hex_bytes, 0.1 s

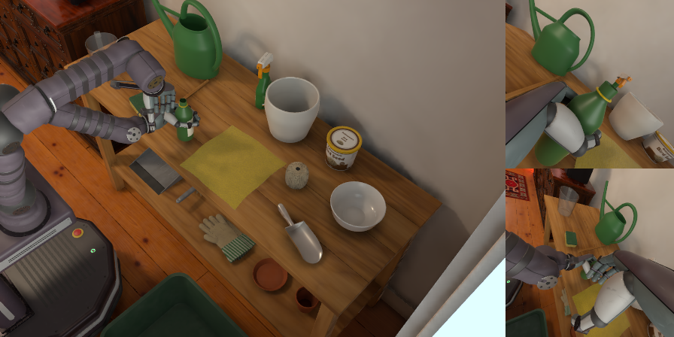R -262 1028 994, -4 99 -17, 5 17 98, 73, tips 15 -2 140, 21 86 140, 4 86 141, -12 87 136, -27 89 121. L -163 1189 1144, 97 24 -9, -9 0 -100, 4, tips 16 -25 137, 20 -45 138, 4 -42 137, -13 -47 135, -28 -69 120. Camera 2106, 2 79 62, 100 -2 0

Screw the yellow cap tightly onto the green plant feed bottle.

7C18E38907D17A37325C68008008008008008008008008008008008008008008007FE7D46F2800800800FFF800800800800800800800800800800800800800800800
